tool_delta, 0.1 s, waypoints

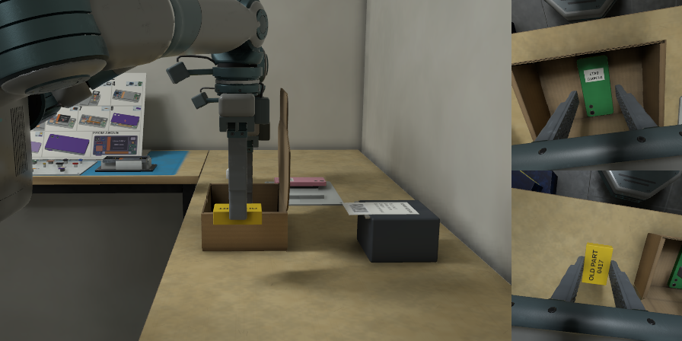R -26 223 832, 0 100 0, -1 0 100, 44. L -19 282 1074, 0 100 0, -2 0 100, 66. Base. Camera 335, 0 20 98, 100 0 0

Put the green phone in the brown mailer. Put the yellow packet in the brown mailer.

R506579496501500501497 L523567444 B500500500
